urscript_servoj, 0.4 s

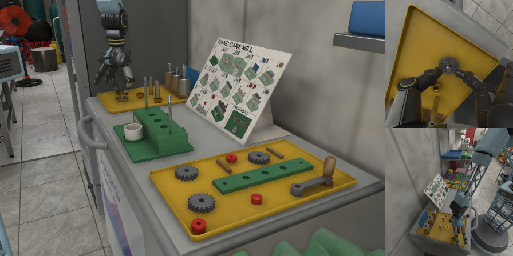R joints 20 45 10 111 -16 25 -68, 655 -126 918, 0 1 -100, 35 94 0, 27, tips 0 -27 176, 30 124 157, 0 23 178, -30 124 157. Torso joints 630. Base. Camera -492 -784 1286, 88 26 -39, 29 -96 0
servoj([0.3524, 0.7822, 0.1778, 1.9422, -0.2834, 0.4448, -1.1782])
rq_move(210)
set_thumb([0.000, -0.027, 0.176])
set_index([0.030, 0.124, 0.157])
set_middle([0.000, 0.023, 0.178])
set_ring([-0.030, 0.124, 0.157])
set_torso([0.630])
set_base([0.000, 0.000, 0.0000])

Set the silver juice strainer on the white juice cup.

servoj([0.3424, 0.8146, 0.1656, 1.9373, -0.2914, 0.4140, -1.1700])
rq_move(224)
set_thumb([0.000, -0.023, 0.175])
set_index([0.030, 0.124, 0.158])
set_middle([0.000, 0.016, 0.176])
set_ring([-0.030, 0.123, 0.159])
